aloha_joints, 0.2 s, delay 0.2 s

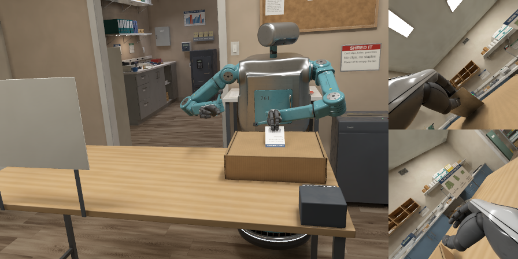R joints 1 55 -18 142 -34 -54 166, 493 -261 203, 83 56 0, 56 -83 0, 30, tips 15 24 124, 21 69 126, 4 69 125. L joints 77 12 -103 104 -33 -105 101, 569 9 150, 89 7 -46, -45 -8 -89, 0, tips 15 -42 123, 21 -53 125, 4 -55 124. Torso joints 256. Base. Camera 1922 23 536, -93 -25 -27, -24 97 -7
[1.347, 0.202, -1.801, 1.810, -0.582, -1.828, 1.768, 0.00, 0.015, -0.042, 0.123, 0.021, -0.053, 0.125, 0.004, -0.055, 0.124, 0.019, 0.966, -0.317, 2.478, -0.592, -0.950, 2.894, 0.31, 0.015, 0.024, 0.124, 0.021, 0.069, 0.126, 0.004, 0.069, 0.125, 0.256, 0.000, 0.000, 0.000]

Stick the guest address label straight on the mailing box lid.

[1.279, 0.219, -1.725, 1.842, -0.555, -1.798, 1.697, 0.00, 0.016, -0.049, 0.121, 0.020, -0.046, 0.121, 0.004, -0.052, 0.123, 0.018, 0.964, -0.317, 2.477, -0.593, -0.950, 2.895, 0.31, 0.015, 0.024, 0.124, 0.021, 0.068, 0.126, 0.004, 0.068, 0.125, 0.256, 0.000, 0.000, 0.000]
